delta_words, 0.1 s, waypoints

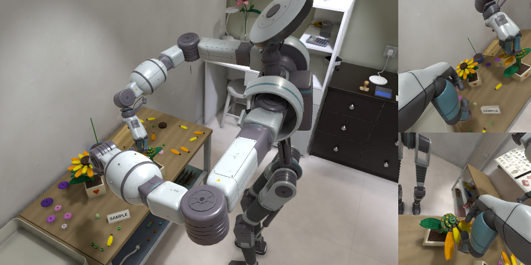R -287 1051 1135, -7 100 0, 49 3 -87, 13, tips 24 34 133, 26 82 135, 9 54 92. L -378 968 867, 0 100 0, 68 0 -74, 14, tips 24 -34 133, 26 -82 135, 9 -54 93. Base. Camera 1271, 0 64 77, 100 0 0

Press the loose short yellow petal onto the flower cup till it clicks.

R right 6 down 2 away 18 tipaway 5 ccw 2 open 1t500500500i500500500m500500500 L right 0t499500500i500500500m500500500 B500500500
